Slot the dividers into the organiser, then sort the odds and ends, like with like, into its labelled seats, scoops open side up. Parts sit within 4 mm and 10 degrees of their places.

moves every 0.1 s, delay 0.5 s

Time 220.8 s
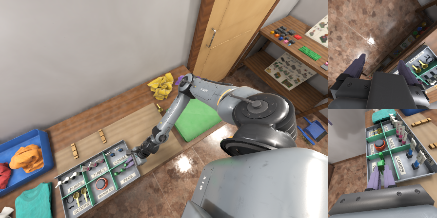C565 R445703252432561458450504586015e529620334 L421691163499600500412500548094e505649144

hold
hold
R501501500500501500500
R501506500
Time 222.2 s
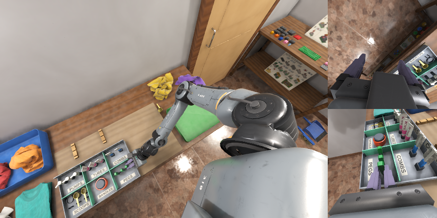C565 R444715252432561458448501585015e528626328 L421691163500600500412500548094e505649144

R502499501
R502496501
R500496500
hold
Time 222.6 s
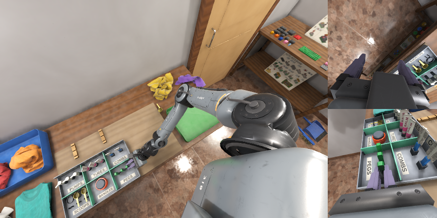C565 R444717252432560458448501585015e528627327 L421691163500600500412500548094e505649144

hold
R500499500
hold
R500500501501500499500
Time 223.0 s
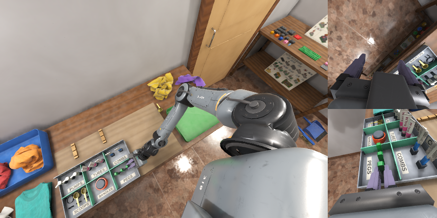C565 R444716252432561459448500586015e528626328 L421691163500600500412500548094e505649145

R501501501
R500504500
R500507500
R500505499
